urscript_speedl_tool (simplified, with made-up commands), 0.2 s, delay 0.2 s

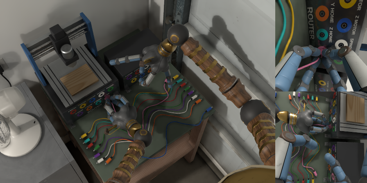R -24 1223 781, -52 84 -12, 2 15 99, 32, tips 0 -26 163, 146 0 158, 0 26 163, -146 0 158. L -173 1434 774, -55 25 79, -68 -69 -25, 13, tips 0 16 177, 18 2 177, -1 -17 177, -16 1 176. Base. Camera 2301, -3 87 50, 100 3 0

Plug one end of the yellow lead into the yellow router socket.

right: speedl(in_tool([0.000, 0.000, 0.000, 0.00, 0.00, 0.00]), a=5)
right: rq_move(212)
right: set_thumb([0.000, 0.000, 0.000])
right: set_index([0.000, 0.000, 0.000])
right: set_middle([0.000, 0.000, 0.000])
right: set_ring([0.000, 0.000, 0.000])
left: speedl(in_tool([-0.014, 0.098, -0.148, 0.00, 0.21, 0.00]), a=5)
left: rq_move(230)
left: set_thumb([0.000, 0.016, 0.005])
left: set_index([0.021, -0.005, 0.012])
left: set_middle([0.002, -0.021, 0.008])
left: set_ring([-0.024, -0.003, 0.011])
set_base([0.000, 0.000, 0.00])
